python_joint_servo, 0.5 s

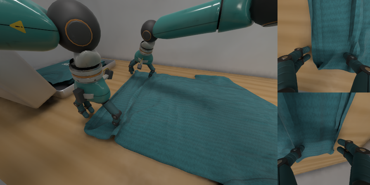R joints 69 45 -67 63 60 -57 -13, 665 -268 29, 46 -4 -89, 55 80 25, 87, tips 0 -60 142, 12 45 147, -12 44 147. L joints 80 24 -80 90 -112 83 -54, 429 -15 22, 12 5 -99, -73 -67 -12, 87, tips 0 61 143, 12 -44 147, -12 -44 147. Torso joints 486. Base. Head -25 35. Camera 187 -37 261, 74 -35 -57, -42 -91 0
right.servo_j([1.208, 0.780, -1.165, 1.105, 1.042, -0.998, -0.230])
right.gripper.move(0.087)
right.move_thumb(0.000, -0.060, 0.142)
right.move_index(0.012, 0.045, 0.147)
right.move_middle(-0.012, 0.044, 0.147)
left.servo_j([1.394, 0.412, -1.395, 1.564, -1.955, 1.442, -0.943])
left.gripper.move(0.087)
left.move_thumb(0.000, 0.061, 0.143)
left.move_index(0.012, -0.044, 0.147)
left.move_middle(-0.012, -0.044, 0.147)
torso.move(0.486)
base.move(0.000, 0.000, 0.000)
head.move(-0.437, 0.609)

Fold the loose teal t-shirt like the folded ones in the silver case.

right.servo_j([1.215, 0.766, -1.160, 1.080, 1.048, -0.989, -0.243])
right.gripper.move(0.076)
right.move_thumb(0.000, -0.047, 0.147)
right.move_index(0.012, 0.045, 0.146)
left.servo_j([1.398, 0.424, -1.397, 1.557, -1.957, 1.441, -0.958])
left.gripper.move(0.070)
left.move_thumb(0.000, 0.042, 0.146)
head.move(-0.439, 0.609)
